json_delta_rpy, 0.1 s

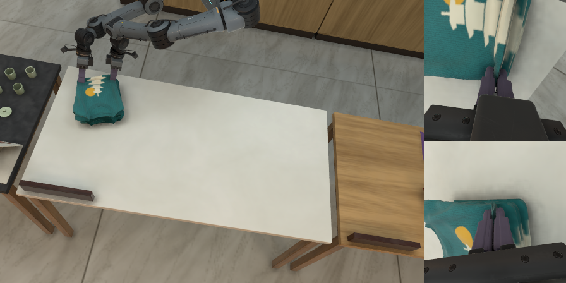R 659 -94 88, 36 39 -85, -23 -85 -48, 6. L 516 -54 88, 33 17 -93, -25 -93 -26, 7. Base. Camera 757 1105 1555, -31 -38 -87, -88 46 12

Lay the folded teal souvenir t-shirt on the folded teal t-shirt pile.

{"right": {"grip": 0.04}, "left": {"grip": 0.04}}
